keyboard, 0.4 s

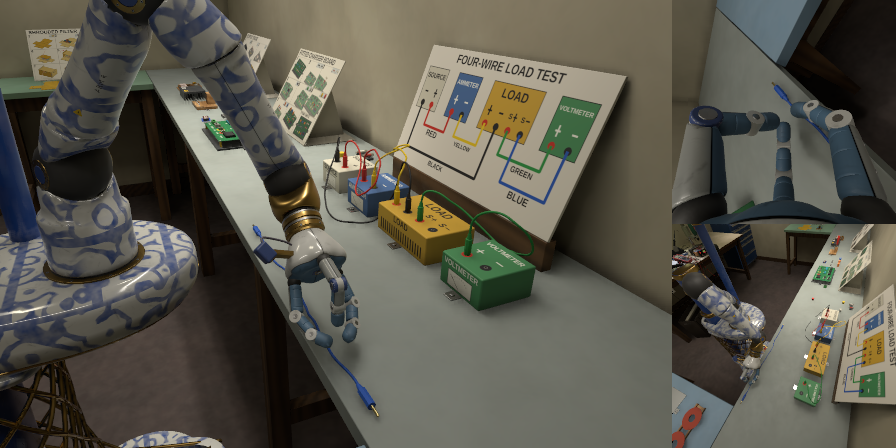R 2 416 545, 31 60 -74, -24 80 55, 16, tips 0 -14 128, 15 8 146, -15 8 147. Base. Camera 474, 0 43 91, 100 0 0

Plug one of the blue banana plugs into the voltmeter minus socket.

> d10 f8 s16 x1
